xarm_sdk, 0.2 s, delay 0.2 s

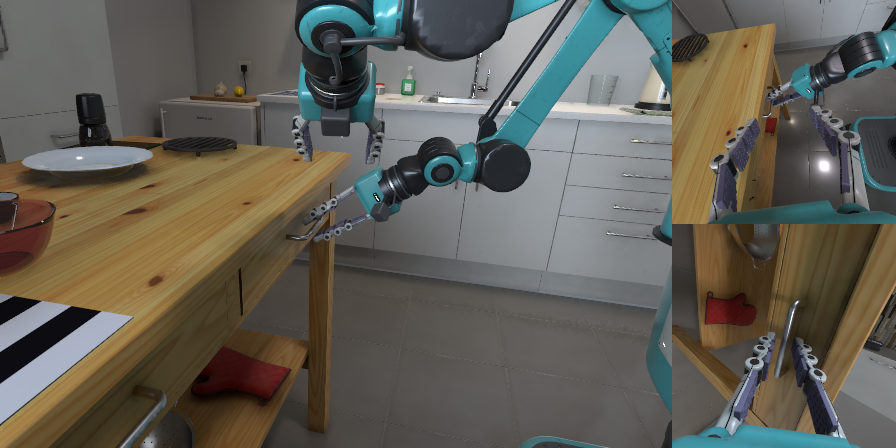R 736 -52 51, 83 0 -56, 56 0 83, 26. L 662 104 229, 15 -75 -64, -98 -20 0, 77. Camera 516 706 348, 22 -91 -35, -97 -25 3
right.set_servo_cartesian([736.0, -52.3, 51.3, 123.9, -0.2, 90.2])
right.set_gripper_position(191)
left.set_servo_cartesian([662.2, 104.2, 229.1, -180.0, -50.0, -78.4])
left.set_gripper_position(563)

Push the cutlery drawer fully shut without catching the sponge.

right.set_servo_cartesian([668.7, -51.5, 96.4, 126.5, -0.1, 90.2])
right.set_gripper_position(351)
left.set_servo_cartesian([662.0, 104.3, 229.4, -180.0, -50.0, -78.4])
